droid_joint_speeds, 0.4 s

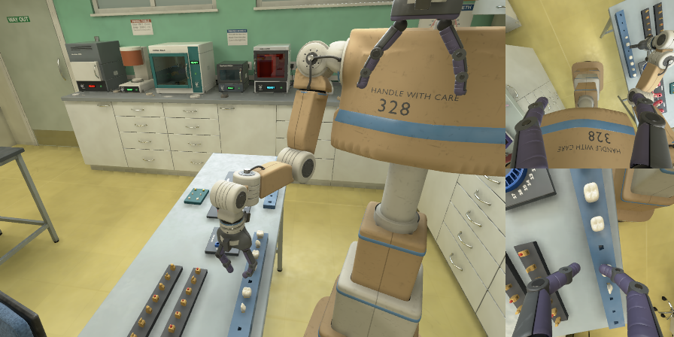R joints 16 0 17 86 -14 -102 -96, 389 -347 88, -1 3 -100, -5 100 3, 28, tips 0 -23 146, 0 22 146. L joints 164 -18 -125 75 -21 81 -54, 281 -43 575, 0 0 -100, 0 -100 0, 126, tips 0 75 146, 0 -74 147. Torso joints 697. Base. Camera 839 -35 679, -77 -44 -46, -48 88 -3

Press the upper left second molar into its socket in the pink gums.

[0.14, -0.01, -0.19, -0.23, -0.18, 0.06, -0.16, 0.77, 0.000, 0.000, 0.000, 0.000, 0.000, 0.000, 0.00, 0.00, 0.00, 0.00, 0.00, 0.00, 0.00, 0.00, 0.000, 0.000, 0.000, 0.000, 0.000, 0.000, 0.000, 0.000, 0.000, 0.000]
